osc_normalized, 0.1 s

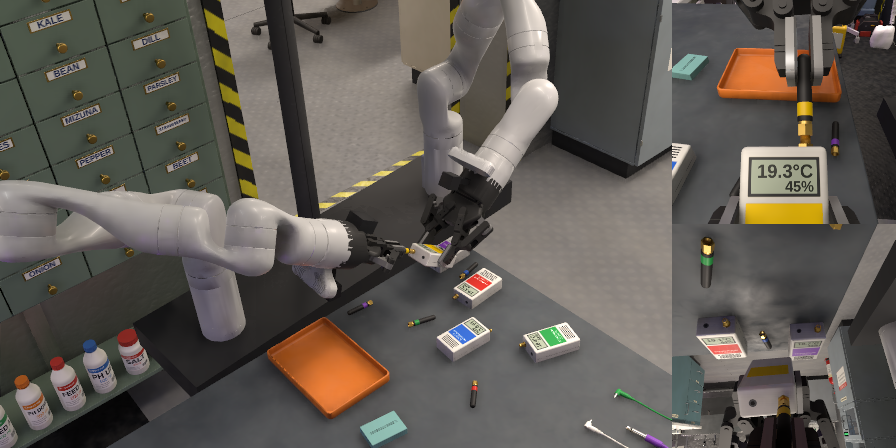R 411 -165 143, -1 82 -57, -100 4 7, 8. L 423 -67 95, 0 -82 -57, -100 0 0, 44. Camera 1182 -837 971, -65 47 -60, 65 76 -10

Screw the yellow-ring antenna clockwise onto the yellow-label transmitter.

[0.000, 0.000, 0.000, -0.003, 0.205, -0.151, 1.00, 0.000, 0.000, 0.000, 0.000, 0.000, 0.000, 0.21]
